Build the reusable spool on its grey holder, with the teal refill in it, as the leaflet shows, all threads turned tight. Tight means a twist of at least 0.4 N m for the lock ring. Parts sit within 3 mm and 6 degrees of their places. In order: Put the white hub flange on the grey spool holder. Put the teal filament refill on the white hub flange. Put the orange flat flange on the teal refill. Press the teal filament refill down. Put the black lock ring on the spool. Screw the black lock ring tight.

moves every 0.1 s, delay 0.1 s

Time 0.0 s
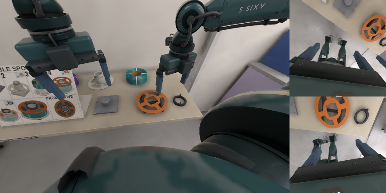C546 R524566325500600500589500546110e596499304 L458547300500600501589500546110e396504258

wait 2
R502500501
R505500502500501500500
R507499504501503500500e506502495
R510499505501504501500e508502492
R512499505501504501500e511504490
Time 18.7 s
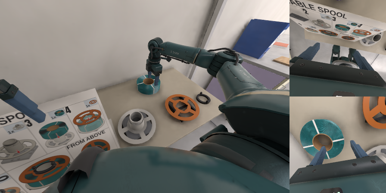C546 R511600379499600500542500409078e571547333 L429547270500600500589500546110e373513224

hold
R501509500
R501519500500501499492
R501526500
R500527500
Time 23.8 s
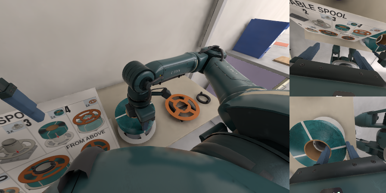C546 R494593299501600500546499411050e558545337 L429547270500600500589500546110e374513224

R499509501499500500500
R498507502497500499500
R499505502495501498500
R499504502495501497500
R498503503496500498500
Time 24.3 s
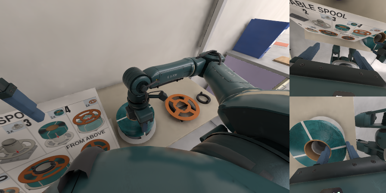C546 R494598299506599490545489412050e559549336 L429547270500600500589500546110e373513224

R498502503496500498500e500500500
R498501504
R497499506
R496499507
R495501508500500500510
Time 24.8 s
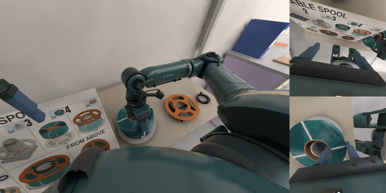C546 R493599301508599486545484412050e559549337 L429547271500600500589500546110e373513225

R495501509501500500507
R496501507501500500506
R496501507502500501500
R497502505
R497506505503500502500
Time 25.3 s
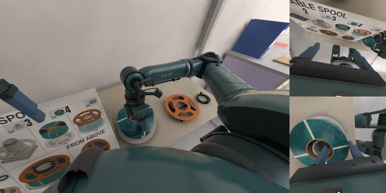C546 R493599302508599485546483413064e558550337 L429547271500600500589500546110e373513225

R497511506505501503500
R497514506507501504500
R497515507507501504500
R496514507507501504500
R497513507507501504500
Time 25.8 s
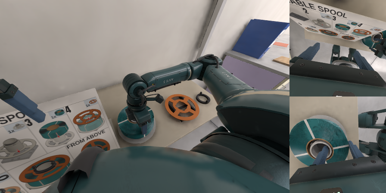C546 R493605301504600492546491412065e559552336 L429547271500600500589500546110e373513225

R498508504507501504500
R500503501506501503505
R500501501
R500500500502500501500
R501502499
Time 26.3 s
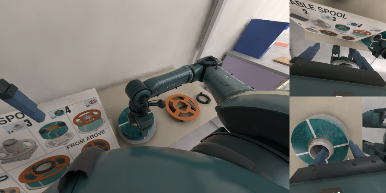C546 R493607301501600499546499411070e560553336 L429547270500600500589500546110e373513224

hold
hold
hold
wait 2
R500489500
R502478501500500500540
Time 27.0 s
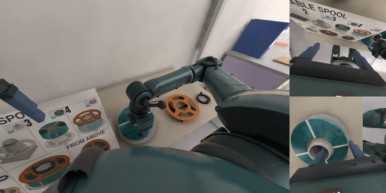C546 R493606300500600499546499411070e560552336 L429547270500600500589500546110e373513224

R511474507501502500500
R522477515500504500500
R533486523500506500500e547487487
R540495527500508500500e558488480
R543499529500508500500
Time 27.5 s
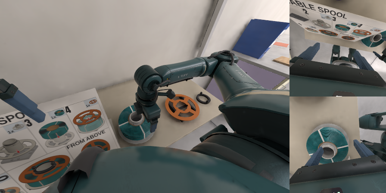C546 R504596308500600500540500408106e578545331 L429547270500600500589500546110e373513224

R544500528500508499500
R543500529500508499500
R543500529500508500500
R543500529500508500500
R543500529500508500500
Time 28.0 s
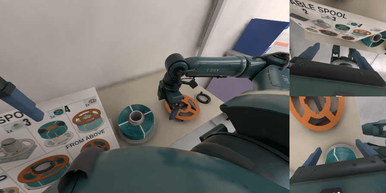C546 R527595323500600500526500403110e604542312 L429546270500600500589500546110e374512224

R543500529500508500500
R543501529501508500500
R540505527501507499500
R536511524500507499500
R524522516
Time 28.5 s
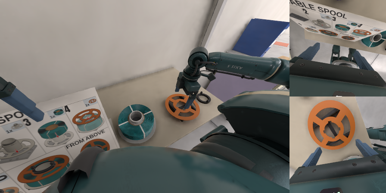C546 R549597338500600500512500401110e614540298 L429546270500600500589500546110e374512224

R511531508501502500500
R503530503501501500500
R501524501
R500513500
hold
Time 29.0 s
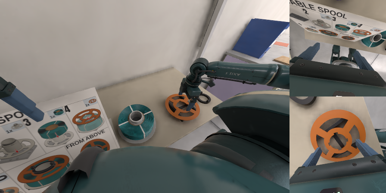C546 R555610341500600500509500400110e614541298 L429546270500600500589500546110e374512224

R499500500
hold
R500501500
R499507499500499500500
R499514499
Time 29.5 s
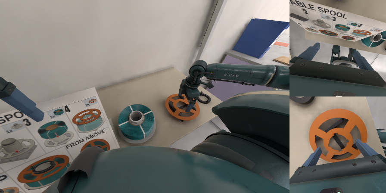C546 R554612341500600500510500400110e614541298 L429546270500600500589500546110e374512224

R499516500500499500500
R500513500
R500507500
hold
hold
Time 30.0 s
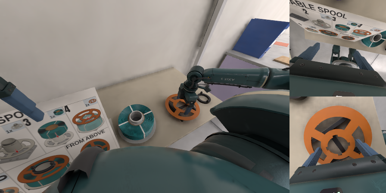C546 R554617341500600500510500401110e613541299 L429546270500600500589500546110e374512224

hold
R500500500500500500482
hold
hold
hold
R500493500
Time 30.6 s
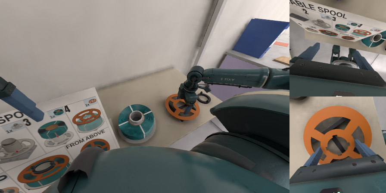C546 R554617341500600500510500401103e613541299 L429546270500600500589500546110e374512224

R500481500
R498469499
R496460498500501500500
R485464493499503500500
R468477486499506500500e489500518
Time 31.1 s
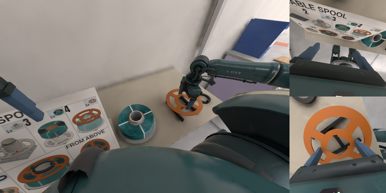C546 R549601339500600500507500400103e614540298 L429546270500600500589500546110e373513224

R454490481500507500500e481503530
R449497479500508500500e475505536
R448500478500509500500e469507538
R448500478500509500500e463507539
R448500477500509501500e459507537
